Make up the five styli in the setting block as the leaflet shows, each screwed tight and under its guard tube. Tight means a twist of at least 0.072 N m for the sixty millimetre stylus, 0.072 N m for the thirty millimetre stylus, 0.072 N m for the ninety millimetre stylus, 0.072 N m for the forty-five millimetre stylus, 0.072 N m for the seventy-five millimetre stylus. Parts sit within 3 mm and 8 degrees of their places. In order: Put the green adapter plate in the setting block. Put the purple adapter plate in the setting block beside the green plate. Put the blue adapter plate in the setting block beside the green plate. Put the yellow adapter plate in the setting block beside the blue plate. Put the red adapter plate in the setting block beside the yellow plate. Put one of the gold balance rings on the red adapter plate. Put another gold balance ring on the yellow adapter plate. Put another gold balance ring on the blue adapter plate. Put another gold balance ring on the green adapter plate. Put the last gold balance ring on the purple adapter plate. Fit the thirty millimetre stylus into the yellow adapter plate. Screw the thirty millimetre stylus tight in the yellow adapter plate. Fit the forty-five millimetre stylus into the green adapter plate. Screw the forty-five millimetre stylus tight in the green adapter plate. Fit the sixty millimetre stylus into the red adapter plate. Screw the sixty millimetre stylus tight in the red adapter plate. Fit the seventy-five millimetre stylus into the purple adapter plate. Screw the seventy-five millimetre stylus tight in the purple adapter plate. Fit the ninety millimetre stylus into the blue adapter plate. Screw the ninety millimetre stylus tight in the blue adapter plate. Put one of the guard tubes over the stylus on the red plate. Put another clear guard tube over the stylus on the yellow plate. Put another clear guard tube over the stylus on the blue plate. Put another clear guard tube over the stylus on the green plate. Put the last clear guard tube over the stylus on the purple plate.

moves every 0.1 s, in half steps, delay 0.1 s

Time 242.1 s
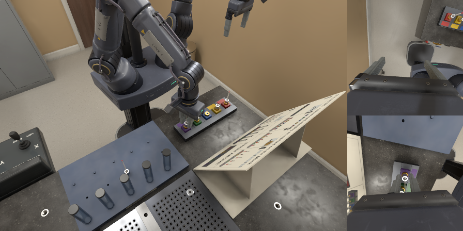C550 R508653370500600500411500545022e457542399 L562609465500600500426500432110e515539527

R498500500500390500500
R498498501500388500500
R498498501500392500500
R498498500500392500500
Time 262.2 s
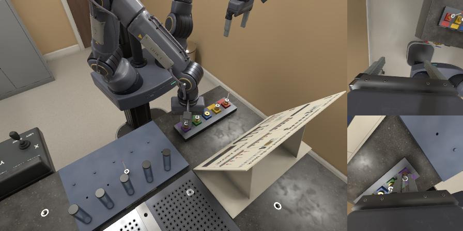C550 R508653370500600500402500520014e455543397 L562609465500600500426500432110e515540527

R498500501500608500500
R498500501498610500500
R498500500498610500500
R498500500500608500500
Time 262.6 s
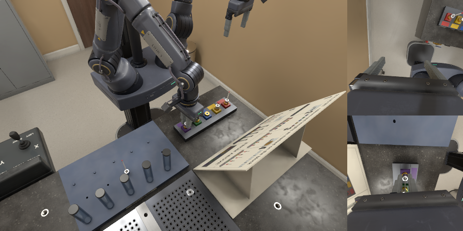C550 R508653370500600500450500586014e460542404 L562609465500600500426500432110e515540527

R498500500500600500510
R498500500500562500509
R498500500500520500500
hold
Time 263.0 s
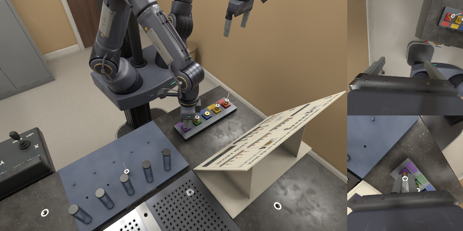C550 R508653370500600500505500600017e464543409 L562609465500600500426500432110e515540527

hold
hold
R498498501500492500500
R498498501500456500500
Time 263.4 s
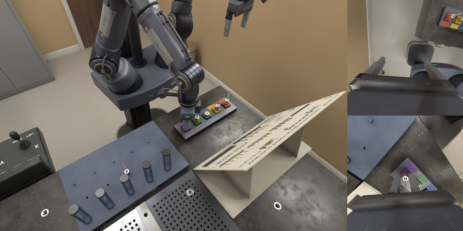C550 R508653370500600500504500600023e463543408 L562609465500600500426500432110e515540527

R498498501500416500500
R498498500500400500500
R498498500500396500500
R498500500500396500500
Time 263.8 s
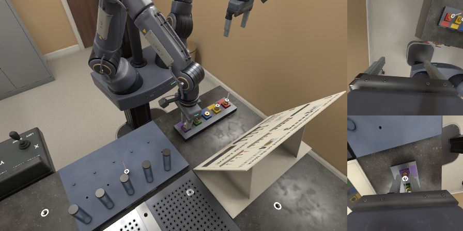C550 R508653370500600500438500579023e459542402 L562609465500600500426500432110e515540527

R498500501500396500500
R498498501500394500500
R498498501500394498500
R498498501500396498500
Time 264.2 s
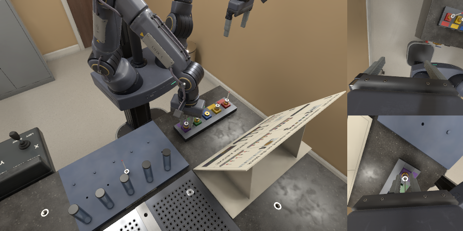C550 R508653370500600500401500512023e455543396 L562609465500600500426500432110e515540527

R498498500500396500500
R498498500500396500500
R500500500500396500500
R498500501500396500500
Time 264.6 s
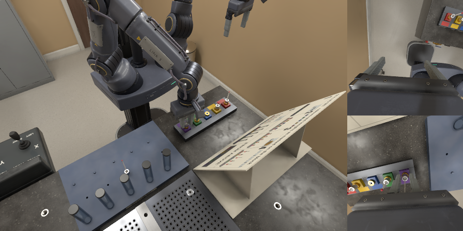C550 R508653370500600500422500437023e451544390 L562609465500600500426500432110e515540527

R498498501500398500500
R498498501500398500500
R500500500500396500500
R498500500500396500500
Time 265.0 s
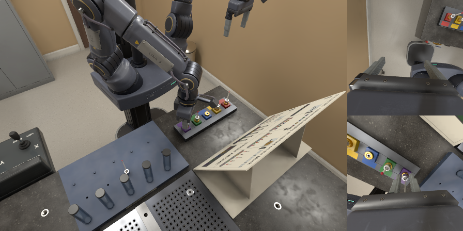C550 R508653370500600500490500401023e448546385 L562609465500600500426500432110e515540527

R498498501500396500500
R498498501500394500500
R498500501500396500500
R498500501500396500500
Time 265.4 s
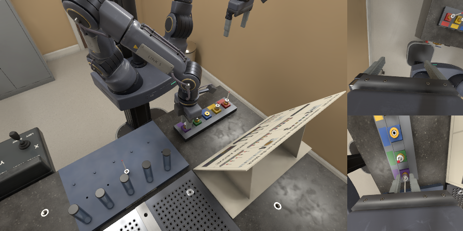C550 R508653370500600500564500423023e445549380 L562609465500600500426500432110e515540527

R498498501500398500500
R498498500500398500500
R498500500500398500500
R500500500500396498500
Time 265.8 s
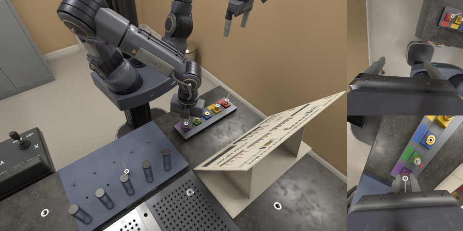C550 R508653370499600500600501490023e443552375 L562609465500600500426500432110e515540527

R500498502500402498500
R498498501500440500500
hold
hold
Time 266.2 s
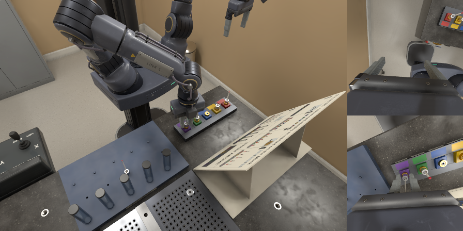C550 R508653370500600500593500537023e441554372 L562609465500600500426500432110e515540527

R498498501500500500477
hold
hold
hold
hold
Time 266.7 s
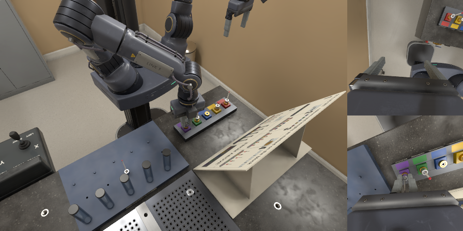C550 R508653370500600500593500537015e441554372 L562609465500600500426500432110e515540527

hold
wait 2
R500500500500544500500
R500500500500588500500
R498500500498604500500
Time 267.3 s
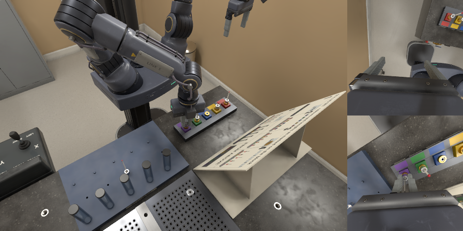C550 R508653370500600500600500505014e442552374 L562609465500600500426500432110e515540527

R498500501498604500500
R498500500500606500500
R498500500500604500500
R498500500498606500500
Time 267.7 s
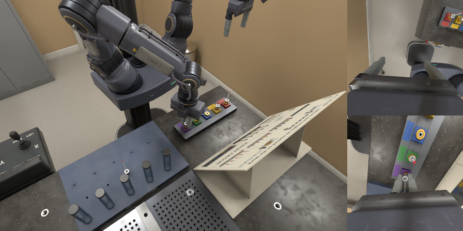C550 R508653370500600501574501432014e445549379 L562609465500600500426500432110e515540527

R498500501498604500500
R498500500500604500500
R498500500500606500500
R498500500500604500500
